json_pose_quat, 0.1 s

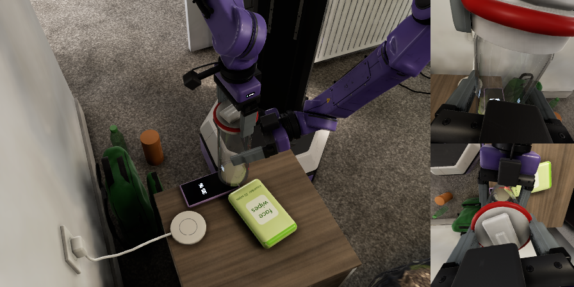R 480 49 283, 0 0 -100, 60 80 0, 80. L 483 46 185, 56 -79 -26, -82 -58 -1, 77. Camera 971 233 888, -54 -26 -80, -41 91 -2
{"right": {"position": [0.480, 0.049, 0.283], "rotation": [0.000, 0.316, 0.949, 0.000], "gripper": 0.080}, "left": {"position": [0.483, 0.046, 0.185], "rotation": [0.278, 0.702, -0.368, 0.543], "gripper": 0.077}}

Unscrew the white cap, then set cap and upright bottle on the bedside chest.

{"right": {"rotation": [0.000, 0.030, 1.000, 0.000], "gripper": 0.070}, "left": {"rotation": [0.279, 0.703, -0.367, 0.541], "gripper": 0.068}}
